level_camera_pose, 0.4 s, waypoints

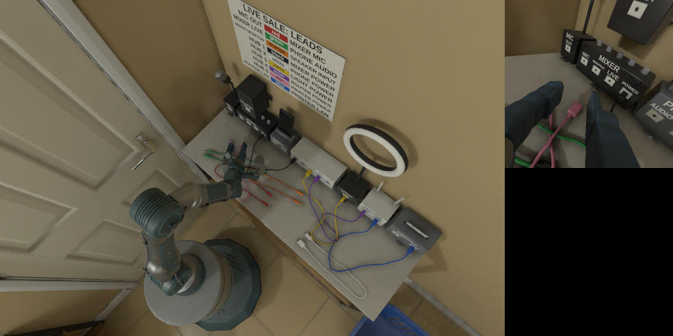R -202 1144 565, 12 39 91, 99 -5 -11, 40. Base. Camera 2046, -13 92 37, 99 14 0
R449786391512539591599495489040 B500500500

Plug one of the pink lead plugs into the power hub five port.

R449786391516534593599489487040
